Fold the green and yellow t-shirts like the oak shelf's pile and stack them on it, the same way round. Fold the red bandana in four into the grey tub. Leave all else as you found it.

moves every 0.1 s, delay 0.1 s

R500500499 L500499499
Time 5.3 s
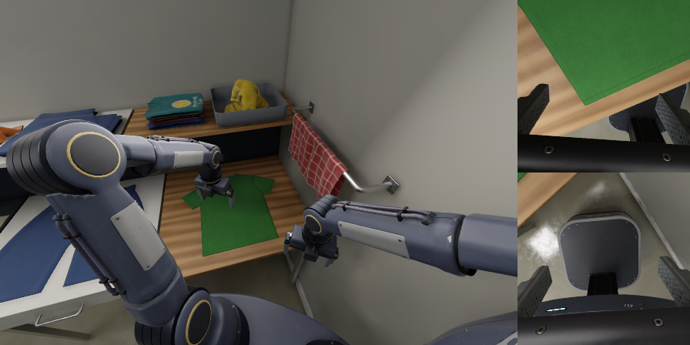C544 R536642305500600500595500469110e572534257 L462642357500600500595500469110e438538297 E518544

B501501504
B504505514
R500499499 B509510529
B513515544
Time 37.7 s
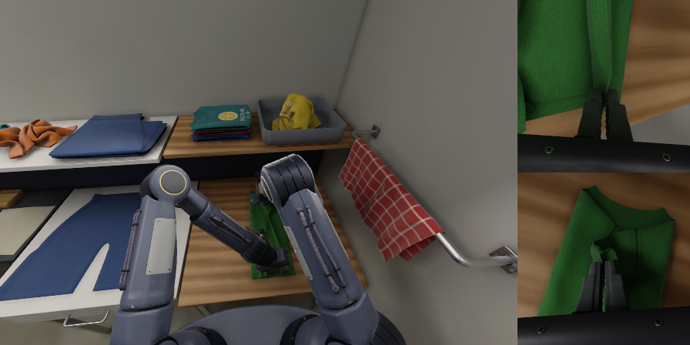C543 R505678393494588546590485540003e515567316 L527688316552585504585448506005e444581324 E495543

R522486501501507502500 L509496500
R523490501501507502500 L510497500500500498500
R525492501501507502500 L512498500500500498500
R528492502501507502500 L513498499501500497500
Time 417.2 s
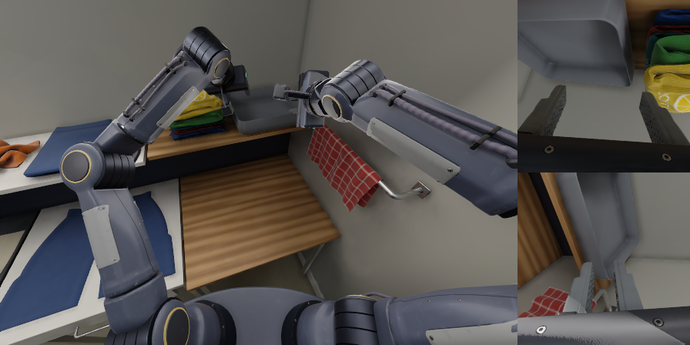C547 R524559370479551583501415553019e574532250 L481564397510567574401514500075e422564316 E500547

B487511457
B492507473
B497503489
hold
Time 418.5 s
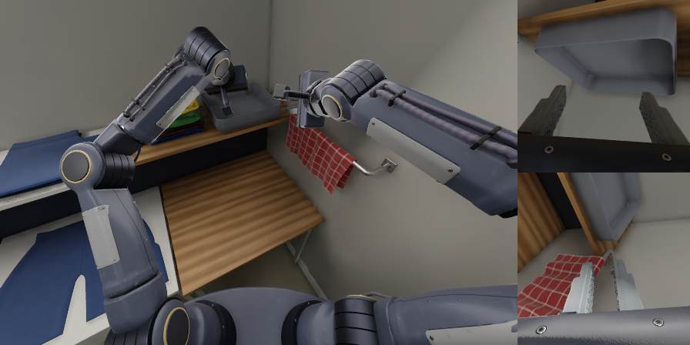C547 R524558370479551583501415553019e575532253 L481564397510567574401514500075e421564315 E500547

L506509494496501497500e498500499
L508513492494501495500e497499498
L510516489492501493500e497500498
L512520487490502492500e496501498
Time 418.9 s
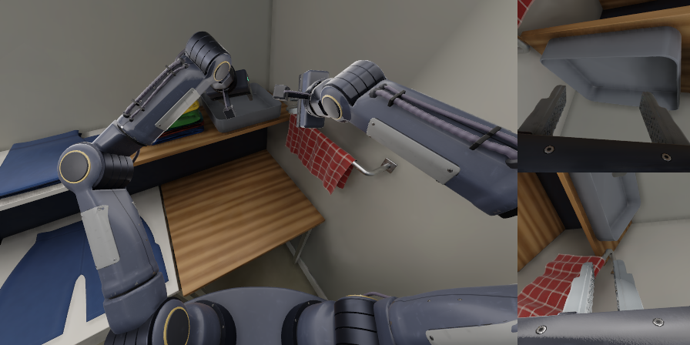C547 R524559370479551583501415553019e575532253 L484568395515571569402520501075e420564315 E500547

L514523485489501491500e496501498
L516526481486501490500e495500498
L516528478484500488500e494501498
L517528474482499487500e494501497
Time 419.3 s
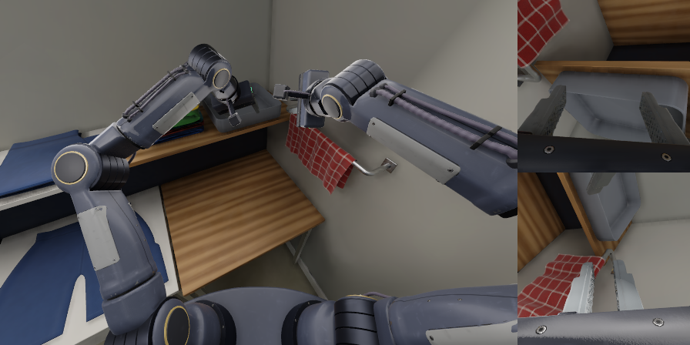C547 R524559370479551583501415553019e575532253 L490579388526579555406533497075e418564314 E500547

L517529471480498486500e494501497
L518528468477497485500e493500497
L517526466475496485500e493500497
L517524463472494484500e493501496
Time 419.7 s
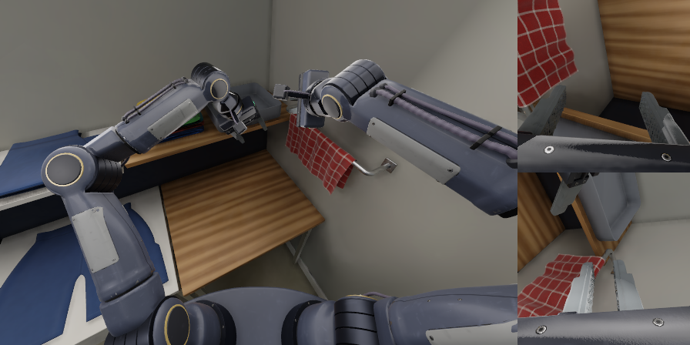C547 R524558370479551583501415553019e575532253 L497589378539585535413547484075e415564312 E500547

L516520462471492484500e492501495
L515515462469490484500e492501495
L515511462467489484500e491501495
L514506465465487484500e491502496
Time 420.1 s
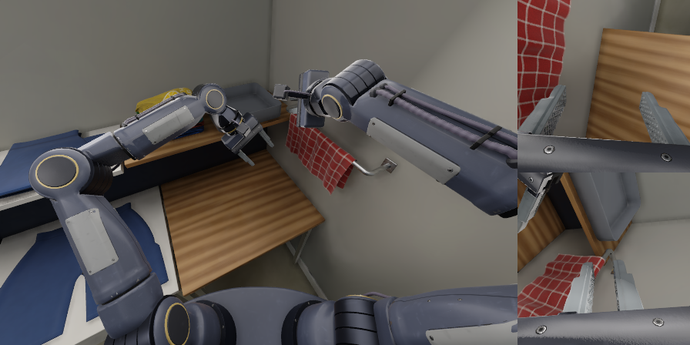C547 R524558370479551583501415553019e575532253 L503598363556582506428552454075e412564310 E500547

L512501469464486484500e491501495
L511496473462484484500e492501494
L509492479461483485500e492501494
L507489486461483486500e492501495
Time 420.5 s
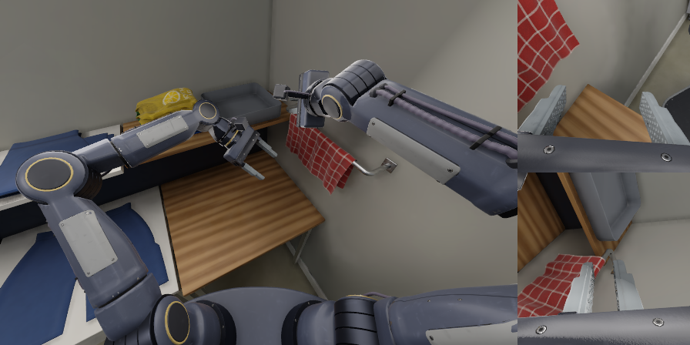C547 R524558370479551583501415553019e575531253 L509599349577560479456527415075e408564307 E500547

L505487493461482486500e492501495
L502485500460481486500e492501494
L499485506460481487500e493501494
L496486512461481487500e493500494
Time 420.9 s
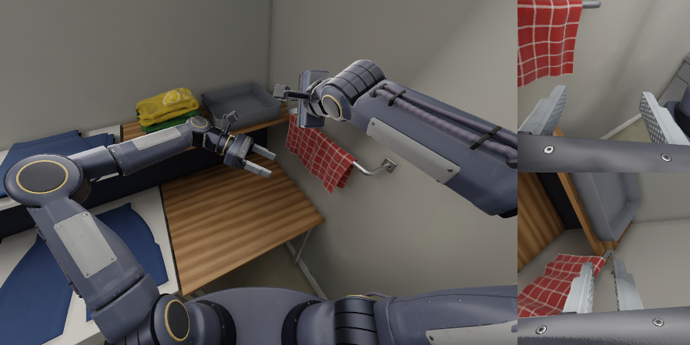C547 R524558370479551583501415553019e575532253 L511594348593530476482480404075e405564305 E500547

L493488518463482488500e493500495
L489491522463482488500e494501495
L487495524465483488500e494501495
L484497525467483488500e494501495
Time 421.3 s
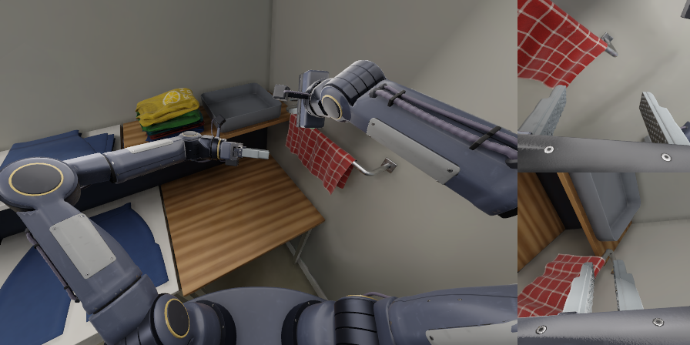C547 R524558370479551583501415553019e575531253 L507590356600504493498434425075e402564302 E500547

L482499526470484489500e495500495
L481503525472485489500e496500495
L481504523475487490500e496500496
L481505521477488491500e496500497
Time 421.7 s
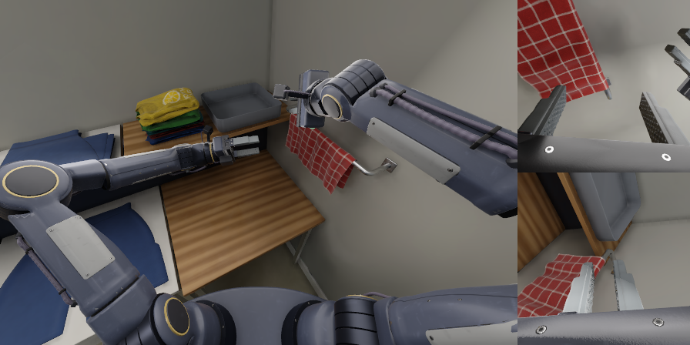C547 R524558370479551583501415553019e575532253 L500591367598490517498409460075e400564300 E500547

L482506518480489492500e497500497
L484507515483490493500e497500497
L486506512486492494500e498501498
L489505509490494495500e499501499
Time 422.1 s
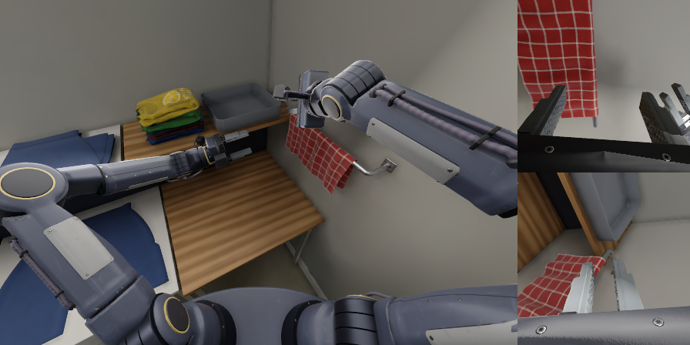C547 R524559370480551583501415553019e575532253 L492594375593487534491401485075e399564298 E500547

L492504506493496496500
L496502503496497498500
L498500501
L500499499
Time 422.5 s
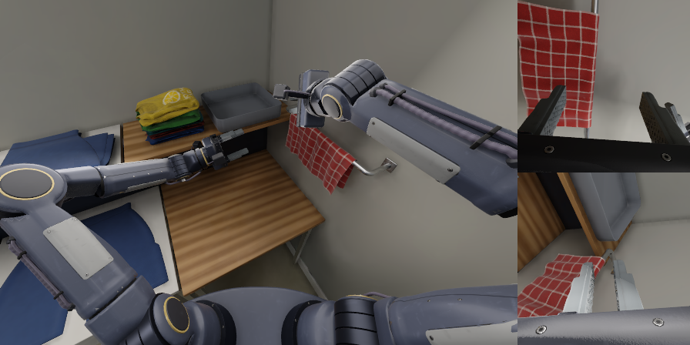C547 R524558370479551583501415553019e575532253 L489595378590486541487401494075e398564298 E500547

hold
hold
L501500499
R501503498e499504500 L500503499e501504501
R501509498e499509500 L500508499e501509501
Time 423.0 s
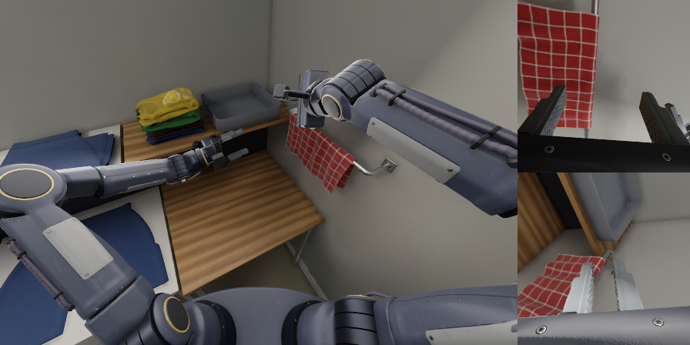C547 R524558370480551583501415553019e575532253 L489595378590486541487401494075e398564298 E500547

R500515499e499515501 L500514499e501515500
R500519499e499520501 L501519499e500520501
R500523499e500522500 L501523499e500524502
R500527498e500522500 L501526498e499526503
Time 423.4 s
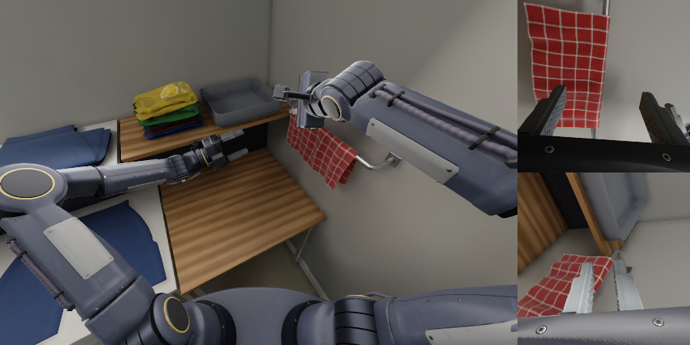C547 R524559370480551583501415553019e575530253 L489595378590486541487401494075e398562298 E500547

R501525498e500521500 L500524498e499524502
R501522498e499521500 L500522499e500523501
R501519499e499521500 L500520499e500521501
R500520499e499521501 L501521499e500522501
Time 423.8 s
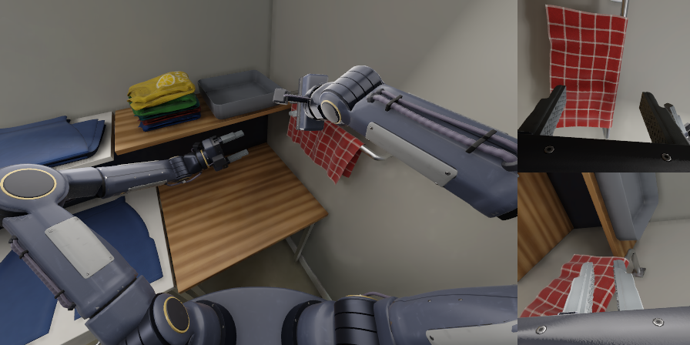C547 R524560370480551583501415553019e575532253 L489597378590486541487401494075e398565298 E500547

R500520499e499521501 L500520499e500521500
R500521498e499522500 L500521499e500522500
R500521498e499522500 L500521499e500522500
R501521498e499522500 L501520499e500522500
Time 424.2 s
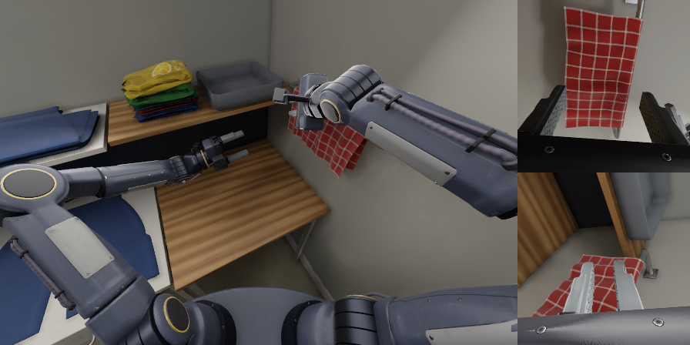C547 R523560370479551583501415553019e575530253 L489597378590486541487401494075e398563298 E500547

R501521499e499521500 L501520499e500521500
R500521499e499521500 L500521498e500521501
R501521499e499522501 L500521498e500522500
R500520499e500521500 L500520499e500522501
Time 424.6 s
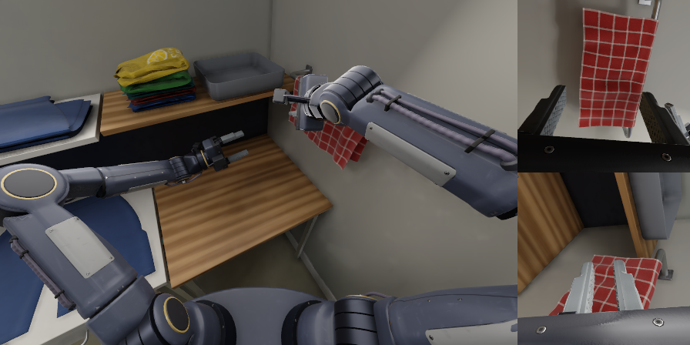C547 R524560370480551583501415553019e575530253 L489597378590486541487401494075e398564298 E500547

R500519498e500521500 L501519499e500521501
R501521498e499521500 L500521499e500522501
R501520499e499521500 L500520499e501521501
R500520499e499522500 L500520499e501522500
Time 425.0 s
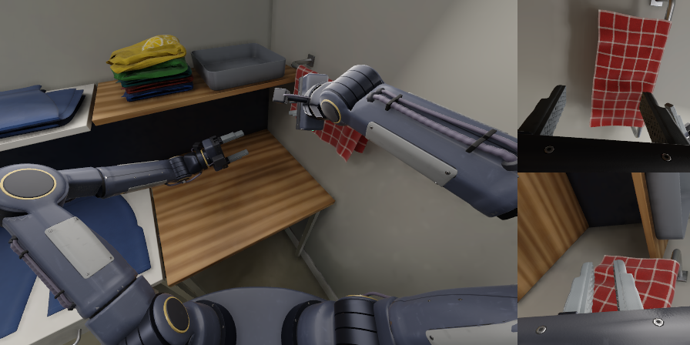C547 R524560370480551583501415553019e575532253 L489597378590486541487401494075e398565298 E500547

R500521499e499522501 L501521499e500523500
R500520498e500522500 L501520499e500522500
R501518499e500522500 L500518499e501520499
R501512499e499518500 L500511499e502515498
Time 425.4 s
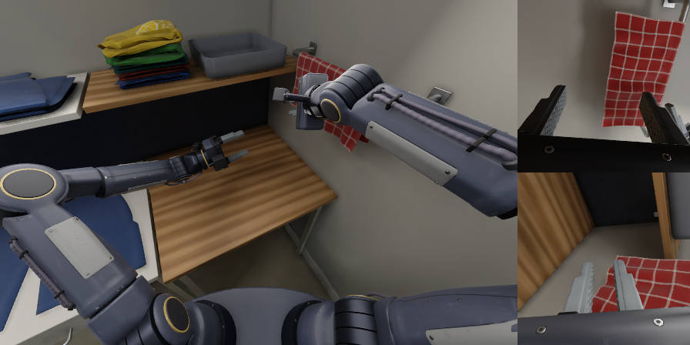C547 R524560370480551583501415553019e575530253 L489596378590486541487401494075e398563298 E500547

R500507499e499511500 L500506499e501509499
R500502498e499503500
hold
hold
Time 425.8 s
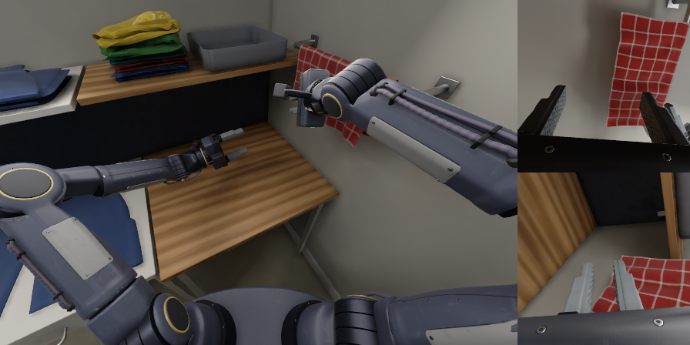C547 R524558370480551583501415553019e575532253 L489595378590486541487401494075e398563297 E500547

hold
hold
R499507493498506501504 L504499501500501499500
R498514487497511502506 L507498503501501497497
R497517485496514502500 L508498505502501496500
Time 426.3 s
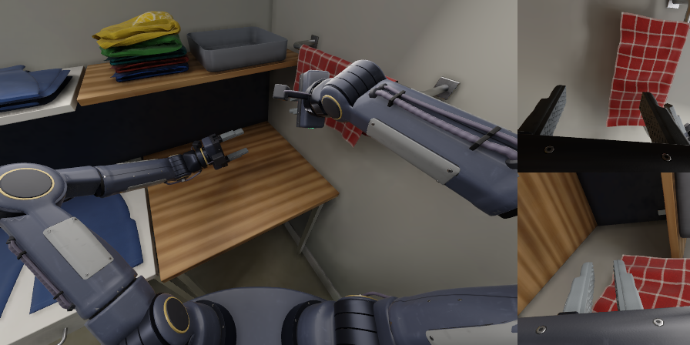C547 R524559369482552583503416553019e575532253 L489595378590486541487401494075e398564298 E500547

R499516486496514503503 L508497505502501497500
R499516486496515503500 L508497505501501497500
R500515485496515503503 L508498504501501497500
R499514486496514502500 L507498504501501497500
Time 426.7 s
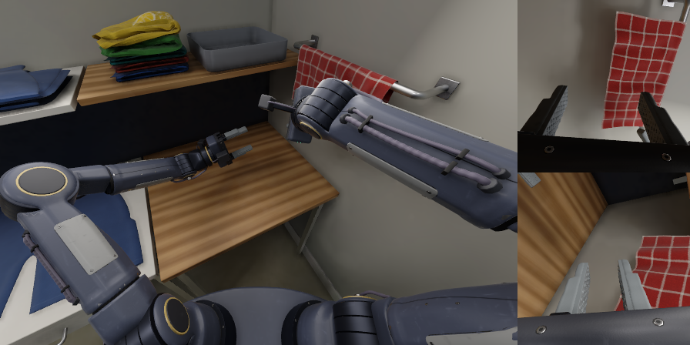C547 R523566363496556583517419556028e573531253 L493594380590480539482402492072e399568303 E500547

R500514486495514502503 L508498504502501497500
R500514487495515502500 L508498504502501496500
R501512488496515503503 L507498505501501496497
R501511489496514503500 L507497505501501497500
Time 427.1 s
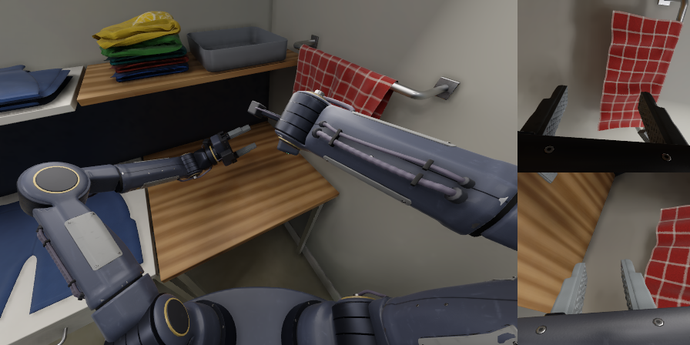C547 R523572358511562578532423556034e567530253 L496594383590475537477403491072e400572307 E500547

R503510489496514502503 L508498504502501497500
R503509490497513501500 L507498504502501497500
R504508490499512499500 L506499505501501497500
R505508491502510495500 L506498505501500497500
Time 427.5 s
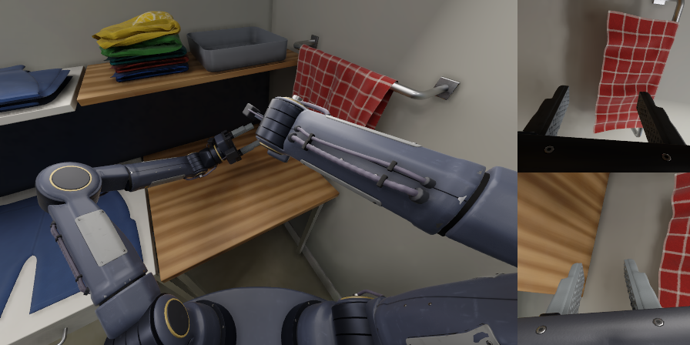C547 R523577354524566571545427552040e560529253 L499593385589470535472405489069e401576311 E500547

R505507491506507491504 L507499504501499496500
R505506491508506489500 L507499503501498496500
R506506491508506488500 L506499504501498496500
R506506491508505488500 L505498504501498497500
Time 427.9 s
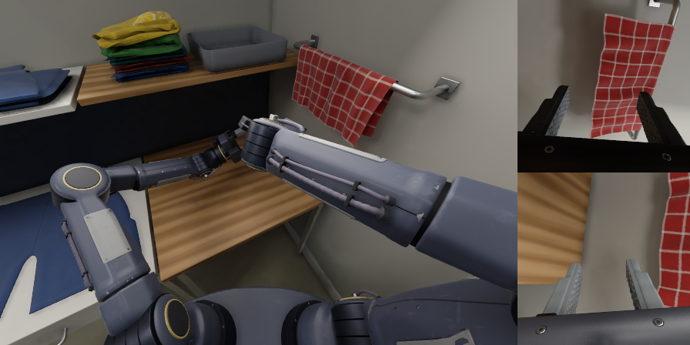C547 R525580351537560571543421543044e554528252 L501593387587466535468406488069e403580314 E500547

R506506491508505488503 L505499504501498497500
R507506491508506489500 L506499503501498496500
R507506492508506489500e470503494 L505499504501498496497
R507506493508506488500 L505499504501498496500
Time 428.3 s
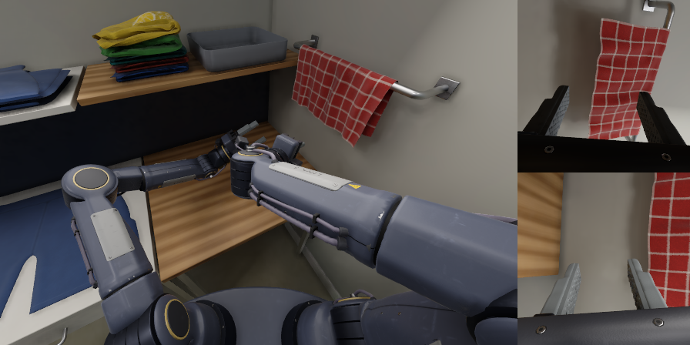C547 R527583347553542574531409529047e545528251 L503592389584460537463408486069e404583317 E500547

R507505492508506488504 L506499503501498497497
R508504493508506488500 L506499504501498497500
R508504493508505489500 L505499504501498497500
R508504494508505489500 L505499504501498496500
